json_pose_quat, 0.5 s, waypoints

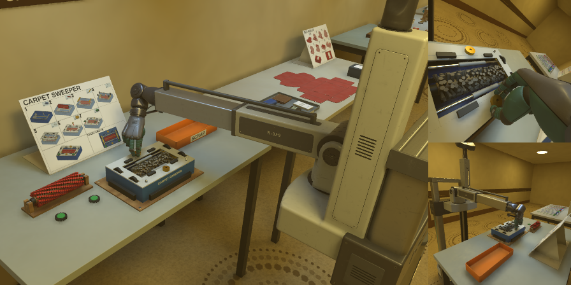R 782 141 83, 0 0 -100, -51 86 0, 23, tips 15 28 122, 23 66 123, 5 66 123, -8 28 65, -17 31 56. Base. Camera -285 1101 912, 52 -71 -48, -78 -62 8
{"arm": {"position": [0.782, 0.141, 0.083], "rotation": [0.000, -0.266, 0.964, -0.001], "gripper": 0.023, "thumb": [0.015, 0.028, 0.122], "index": [0.023, 0.066, 0.123], "middle": [0.005, 0.066, 0.123], "ring": [-0.008, 0.028, 0.065], "little": [-0.017, 0.031, 0.056]}, "base": [0.000, 0.000, 0.000]}

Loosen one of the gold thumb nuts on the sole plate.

{"arm": {"position": [0.782, 0.140, 0.086], "rotation": [-0.002, 0.142, 0.990, 0.000], "gripper": 0.033, "thumb": [0.015, 0.023, 0.122], "index": [0.023, 0.072, 0.123], "middle": [0.005, 0.072, 0.123], "ring": [-0.008, 0.029, 0.072], "little": [-0.017, 0.031, 0.062]}}
